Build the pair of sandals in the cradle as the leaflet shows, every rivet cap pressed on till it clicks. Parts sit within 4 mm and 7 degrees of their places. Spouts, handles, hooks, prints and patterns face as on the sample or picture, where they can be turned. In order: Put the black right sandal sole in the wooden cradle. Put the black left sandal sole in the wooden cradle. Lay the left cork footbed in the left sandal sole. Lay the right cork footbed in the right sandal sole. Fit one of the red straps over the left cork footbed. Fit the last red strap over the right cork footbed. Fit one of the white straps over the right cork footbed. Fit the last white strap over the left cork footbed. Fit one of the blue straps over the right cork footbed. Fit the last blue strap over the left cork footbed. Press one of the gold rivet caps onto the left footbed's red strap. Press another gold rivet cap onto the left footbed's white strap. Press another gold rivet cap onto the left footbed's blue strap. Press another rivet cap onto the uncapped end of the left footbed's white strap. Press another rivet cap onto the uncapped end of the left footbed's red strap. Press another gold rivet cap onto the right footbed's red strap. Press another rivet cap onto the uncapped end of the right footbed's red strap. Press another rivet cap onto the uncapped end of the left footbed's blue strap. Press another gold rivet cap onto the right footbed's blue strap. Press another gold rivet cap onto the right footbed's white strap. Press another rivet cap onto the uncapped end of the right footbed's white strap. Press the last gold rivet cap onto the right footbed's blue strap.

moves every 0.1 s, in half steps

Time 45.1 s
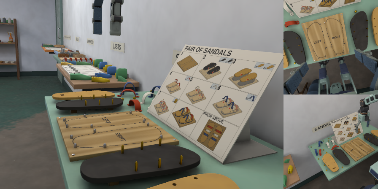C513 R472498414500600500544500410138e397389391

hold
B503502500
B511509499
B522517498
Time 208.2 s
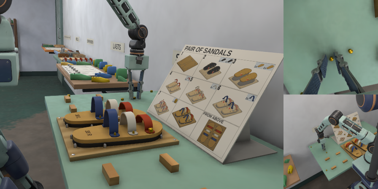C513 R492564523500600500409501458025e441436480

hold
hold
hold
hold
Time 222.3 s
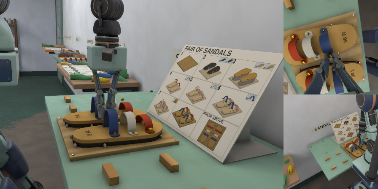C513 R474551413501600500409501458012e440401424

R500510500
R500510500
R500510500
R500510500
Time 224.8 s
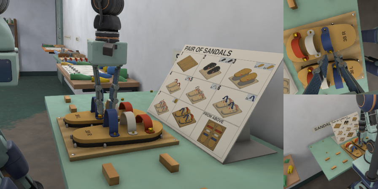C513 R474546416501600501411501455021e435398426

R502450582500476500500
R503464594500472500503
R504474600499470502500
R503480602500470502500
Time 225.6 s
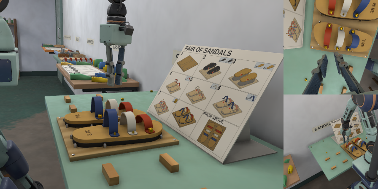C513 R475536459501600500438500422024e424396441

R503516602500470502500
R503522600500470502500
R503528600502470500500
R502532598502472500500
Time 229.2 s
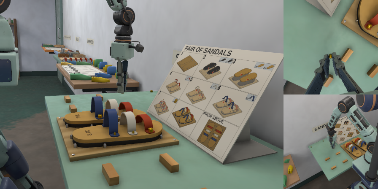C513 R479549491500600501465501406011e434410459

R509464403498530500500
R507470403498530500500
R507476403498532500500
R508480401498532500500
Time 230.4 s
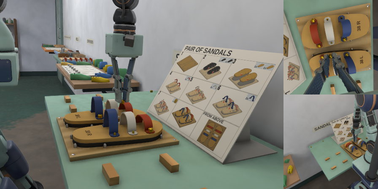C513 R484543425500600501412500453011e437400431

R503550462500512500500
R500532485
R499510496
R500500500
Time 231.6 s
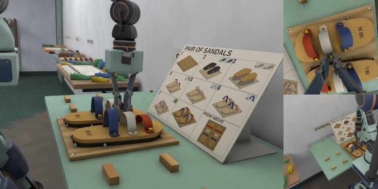C513 R485553420501600500409500458011e445405429

R500510500
R500514500
R500520500
R500522498
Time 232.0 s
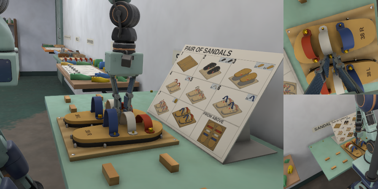C513 R485555419501600500409501459011e447406429

R499516502
R499518502
R499524502
R502502500500500500500
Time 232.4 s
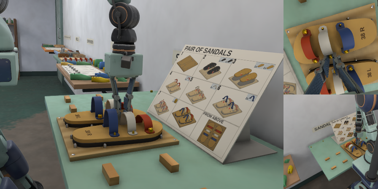C513 R485556419501600500409501458012e448407429

R500498502
hold
hold
hold
hold
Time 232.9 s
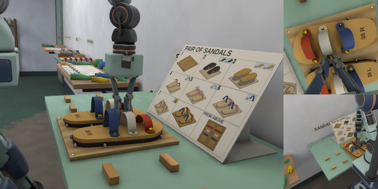C513 R485556419501600500409501459011e447407429

R498498500500500500510
R499498502500500502500
hold
hold
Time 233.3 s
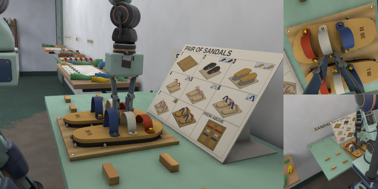C513 R485555420500600500409500459021e447407429

hold
R498484500
R498458500
R503438520500494498500
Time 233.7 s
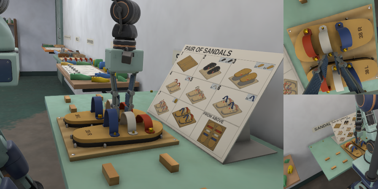C513 R485551420501600500409500459021e443404430

R510432547501484498500
R515450575501476496500
R518478595500472494503
R520500606502468493500
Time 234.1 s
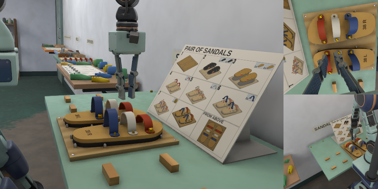C513 R488540435504600501417504444023e434399435

R523508610502466493500
R521512608502466493500
R521514608502466491500
R520514606500468492500
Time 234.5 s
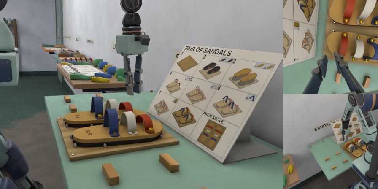C513 R492543459509600503434508425025e435403444

R520514606500468492500
R521514608502466491500
R520512604502468491500
R520512604500468492500
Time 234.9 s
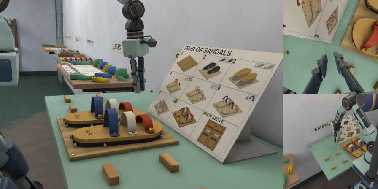C513 R497546482513599506456511411025e437409454

R520514606498468490500
R521514608500468490500
R520512606500468490500
R522512604498468490500
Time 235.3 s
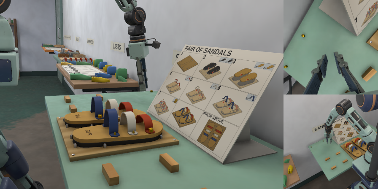C513 R501548503518598508477512403024e438417466

R520514606497466488500
R520514606497466488500
R520512604497468488500
R520512606498468490500
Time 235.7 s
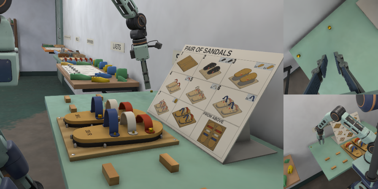C513 R506551530524597510506509401024e438429477

R521514608497468488500
R522514606497468488500
R520512606495468489500
R520510596495472489500
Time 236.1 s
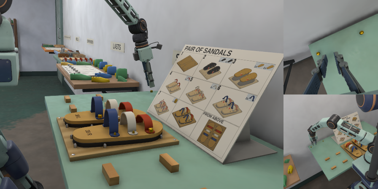C513 R510554553528595512530503405024e440446486

R517510582498476490500
R511506553500484494500
R506502523501494496500
hold
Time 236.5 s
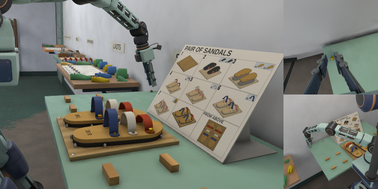C513 R513556565531594514542500409024e441460490

hold
hold
hold
R501510498
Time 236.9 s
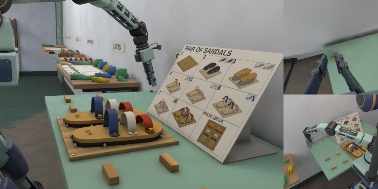C513 R513556565531594514542500409024e441460490

R501522496
R501528496
R500526498
R500522500
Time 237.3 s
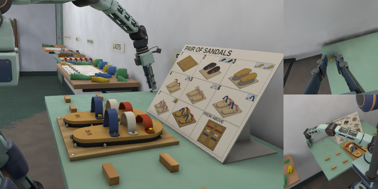C513 R513561565531594514541500409025e441462490

R500516500
R500508500
hold
hold
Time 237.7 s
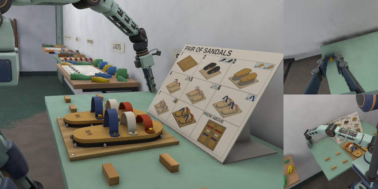C513 R513563565531594514541500409024e441464490

R500500500500500500475
hold
hold
hold
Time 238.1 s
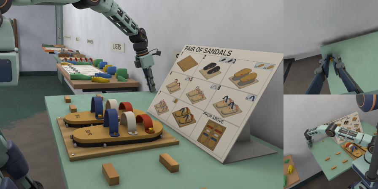C513 R513563565531594514541500409012e441464490

hold
hold
R499500496
R495494470500508502500
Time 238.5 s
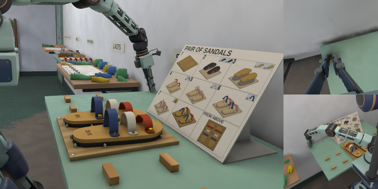C513 R513563565531594514541500409012e441463490

R491488440501516504500
R487482417501522506500
R484482403500526506500
R482480395498528507500
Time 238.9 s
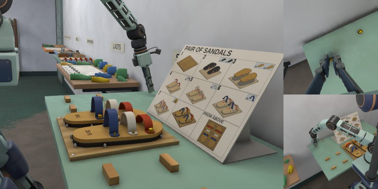C513 R510559545530595510524503403012e439445486

R480482398498528507500
R482482397498530507500
R484482395498530507500
R482480397497528505500
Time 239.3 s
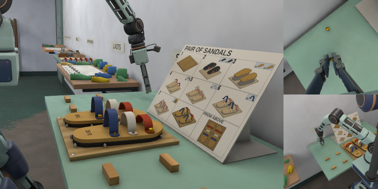C513 R506555522528596503503503400012e436431480

R482482395497528505500
R482482397497528505500
R487482398497528505500
R487480398497528503500
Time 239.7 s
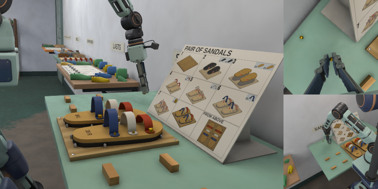C513 R502551499525597497481502402012e433420473

R486480396497530503500
R486480396498530500500
R489482398498528500500
R489482398496528501500
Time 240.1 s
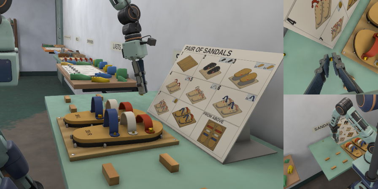C513 R499547476523597491460501408012e431412465

R491480397496528501500
R491480397496528501500
R491482397496528501500
R492482395496530499500
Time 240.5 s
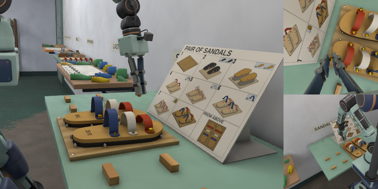C513 R497543454520597484441499419012e429407458

R495480396496528499500
R495480396496528499500
R495480398495528497500
R495482396495528497500
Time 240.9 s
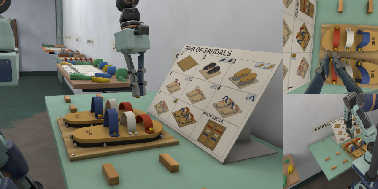C513 R496538430518596478425499434012e429403452

R495482396495528497500
R495486396495528495500
R495496398495528495500
R497522406495524495500
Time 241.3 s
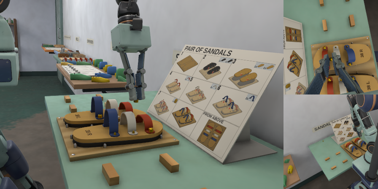C513 R495536408515595472413500451012e431402446

R497550420495520497500
R496564451497514497500
R499560480
R499536494
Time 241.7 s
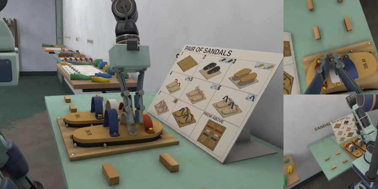C513 R495549398514594469409500458012e444409446

R500512500500500500500
hold
hold
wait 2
R500502502
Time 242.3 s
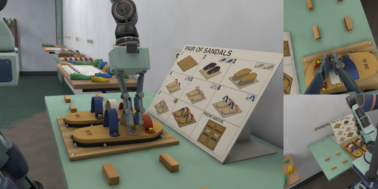C513 R495550398514594469409500458012e445410446

R501506504500502500500
R499508504
R499510502
R498510500
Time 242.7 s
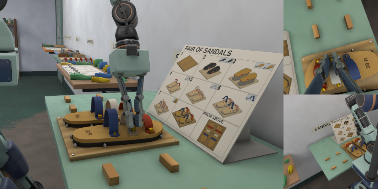C513 R494552399514594469409500459012e446411447

R500510500
R500510500
R500512500
R500512500
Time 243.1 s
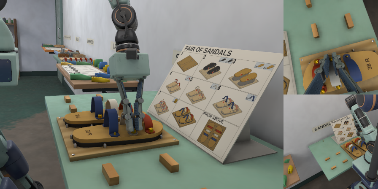C513 R495554399514594468409500459012e448413447

R500512500
R500514502
R500518502
R500524502
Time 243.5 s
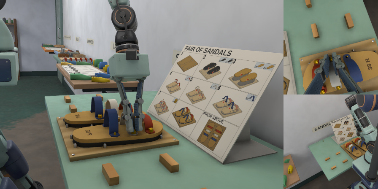C513 R495554399514594468409500459012e448413447

R502502500
R500500502
hold
hold
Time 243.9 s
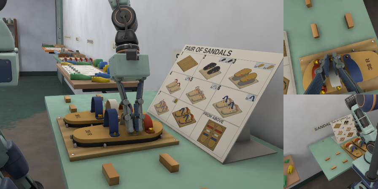C513 R495554399514594468409500459012e448413447

hold
hold
R500500502500500500510
R500500502502500500509
hold
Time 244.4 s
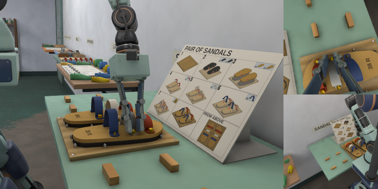C513 R495554399514594469409501459021e448413446

R500500498500500500500
R498498500
R498478500
R500454502
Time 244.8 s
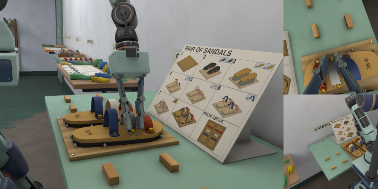C513 R494551399514594469409500459021e446412446

R500434523500494502500
R498428548501486506500
R496446573502478508500
R496468592502470508503
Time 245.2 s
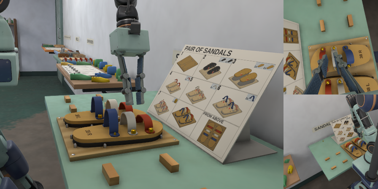C513 R494538411515595472415498447021e433403448

R497488602502468510500
R495496604504468509500
R496500606504466507500
R497500604504468507500
